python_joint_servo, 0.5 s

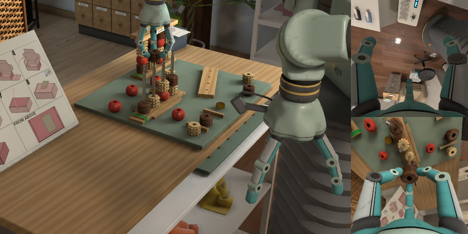R joints 98 67 -91 92 -127 119 80, 475 -451 208, 0 0 -100, 9 100 0, 33, tips 0 -25 146, 21 12 146, -21 12 145. L joints -22 126 28 115 -86 92 -81, 390 358 310, 0 0 -100, 0 -100 0, 142, tips 0 82 147, 71 -41 147, -71 -41 147. Torso joints 427. Base. Camera 731 1064 826, -19 -86 -48, -98 19 3
right.servo_j([1.703, 1.171, -1.580, 1.607, -2.215, 2.070, 1.404])
right.gripper.move(0.033)
right.move_thumb(0.000, -0.025, 0.146)
right.move_index(0.021, 0.012, 0.146)
right.move_middle(-0.021, 0.012, 0.145)
left.servo_j([-0.387, 2.206, 0.482, 2.002, -1.509, 1.610, -1.406])
left.gripper.move(0.142)
left.move_thumb(0.000, 0.082, 0.147)
left.move_index(0.071, -0.041, 0.147)
left.move_middle(-0.071, -0.041, 0.147)
torso.move(0.427)
base.move(0.000, 0.000, 0.000)

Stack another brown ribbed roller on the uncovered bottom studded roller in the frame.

right.servo_j([1.500, 1.177, -1.544, 1.625, -2.192, 1.853, 1.534])
right.gripper.move(0.018)
right.move_thumb(0.000, -0.009, 0.139)
right.move_index(0.002, 0.000, 0.136)
right.move_middle(-0.001, 0.001, 0.135)
